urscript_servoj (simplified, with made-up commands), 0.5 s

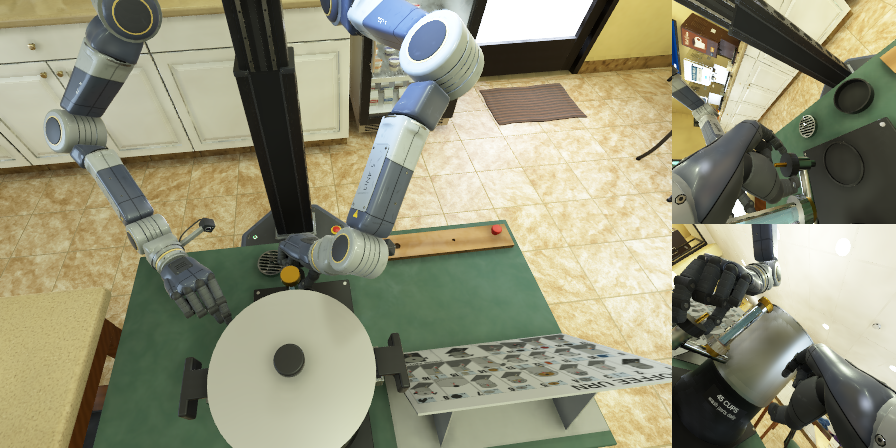R joints 63 43 -108 81 27 18 5, 569 -81 186, 68 41 -61, 40 50 77, 27, tips 15 18 124, 15 76 125, 6 43 74, -10 40 66, -22 39 60. L joints 15 91 -135 56 -15 71 21, 483 57 167, 15 -39 -91, 94 35 0, 23, tips 16 -21 125, 15 -73 126, 7 -45 63, -10 -43 56, -22 -42 51. Torso joints 647. Base. Camera 830 113 807, -59 4 -81, 10 100 -2
right: servoj([1.0991, 0.7478, -1.8785, 1.4088, 0.4784, 0.3197, 0.0820])
right: rq_move(184)
right: set_thumb([0.015, 0.018, 0.124])
right: set_index([0.015, 0.076, 0.125])
right: set_middle([0.006, 0.043, 0.074])
right: set_ring([-0.010, 0.040, 0.066])
right: set_little([-0.022, 0.039, 0.060])
left: servoj([0.2693, 1.5807, -2.3508, 0.9813, -0.2554, 1.2324, 0.3604])
left: rq_move(194)
left: set_thumb([0.016, -0.021, 0.125])
left: set_index([0.015, -0.073, 0.126])
left: set_middle([0.007, -0.045, 0.063])
left: set_ring([-0.010, -0.043, 0.056])
left: set_little([-0.022, -0.042, 0.051])
set_torso([0.647])
set_base([0.000, 0.000, 0.0000])

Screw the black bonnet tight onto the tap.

right: servoj([1.0983, 0.7476, -1.8781, 1.4084, 0.4783, 0.3199, 0.0820])
right: rq_move(185)
right: set_thumb([0.015, 0.017, 0.124])
right: set_middle([0.006, 0.043, 0.073])
right: set_little([-0.022, 0.040, 0.059])
left: servoj([0.2816, 1.5841, -2.3486, 1.0031, -0.2502, 1.2037, 0.3811])
left: rq_move(184)
left: set_thumb([0.015, -0.018, 0.125])
left: set_index([0.015, -0.074, 0.126])
left: set_middle([0.007, -0.045, 0.071])
left: set_ring([-0.010, -0.041, 0.062])
left: set_little([-0.022, -0.040, 0.056])
set_base([0.000, 0.000, 0.0002])
